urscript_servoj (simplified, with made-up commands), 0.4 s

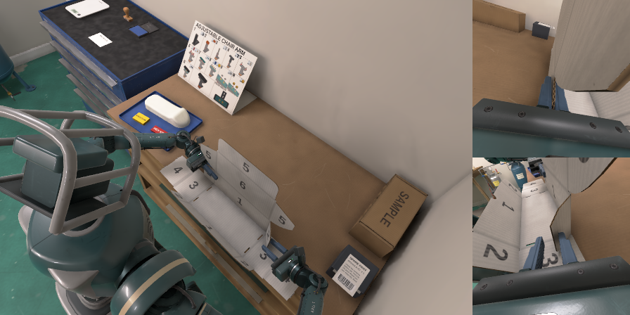R joints 65 73 -100 87 -14 58 -117, 416 -281 853, 13 91 -39, 99 -14 1, 27. L joints 41 38 -58 82 -45 55 -90, 473 47 872, -1 -98 -20, -100 1 3, 2. Torso joints 376. Base. Camera 43 -411 1845, 46 38 -80, 70 -71 5
right: servoj([1.1366, 1.2803, -1.7430, 1.5158, -0.2395, 1.0135, -2.0464])
right: rq_move(191)
left: servoj([0.7143, 0.6655, -1.0105, 1.4242, -0.7837, 0.9600, -1.5646])
left: rq_move(249)
set_torso([0.376])
set_base([0.000, 0.000, 0.0000])

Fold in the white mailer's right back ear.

right: servoj([1.0919, 1.1668, -1.7065, 1.4996, -0.2009, 1.0298, -2.0823])
left: servoj([0.7128, 0.6689, -1.0143, 1.4263, -0.7926, 0.9492, -1.5617])
left: rq_move(255)
